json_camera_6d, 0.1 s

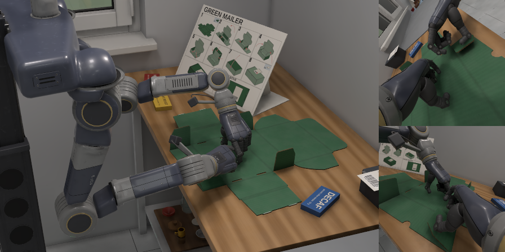R 77 115 1681, -4 39 92, 77 -57 27, 27, tips 17 18 106, 16 76 107, 6 44 74, -10 40 66, -21 39 59. L 128 94 1763, 2 87 50, -43 -44 79, 40, tips 15 -9 115, 15 -84 117, 6 -44 74, -10 -40 66, -21 -39 60. Base. Camera 1769, 0 -87 -50
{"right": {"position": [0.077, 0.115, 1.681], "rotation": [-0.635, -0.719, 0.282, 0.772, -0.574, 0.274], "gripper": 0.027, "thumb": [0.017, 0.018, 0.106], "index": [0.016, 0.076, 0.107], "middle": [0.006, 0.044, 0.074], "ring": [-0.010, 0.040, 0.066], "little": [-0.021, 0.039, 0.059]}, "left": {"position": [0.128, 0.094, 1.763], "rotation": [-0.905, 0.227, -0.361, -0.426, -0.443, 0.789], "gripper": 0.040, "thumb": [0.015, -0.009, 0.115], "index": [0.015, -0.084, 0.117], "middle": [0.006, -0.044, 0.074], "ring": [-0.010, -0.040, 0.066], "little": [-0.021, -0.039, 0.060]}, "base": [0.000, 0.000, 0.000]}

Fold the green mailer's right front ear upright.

{"right": {"position": [0.076, 0.110, 1.681], "rotation": [-0.644, -0.707, 0.293, 0.764, -0.577, 0.289], "gripper": 0.027, "thumb": [0.017, 0.018, 0.106], "index": [0.016, 0.076, 0.108], "middle": [0.006, 0.043, 0.074], "ring": [-0.010, 0.040, 0.065], "little": [-0.021, 0.039, 0.059]}, "left": {"position": [0.127, 0.105, 1.770], "rotation": [-0.905, 0.218, -0.366, -0.426, -0.450, 0.785], "gripper": 0.025, "thumb": [0.015, -0.015, 0.116], "index": [0.014, -0.084, 0.118], "middle": [0.006, -0.044, 0.074], "ring": [-0.010, -0.040, 0.066], "little": [-0.021, -0.039, 0.060]}, "base": [0.000, 0.000, 0.000]}
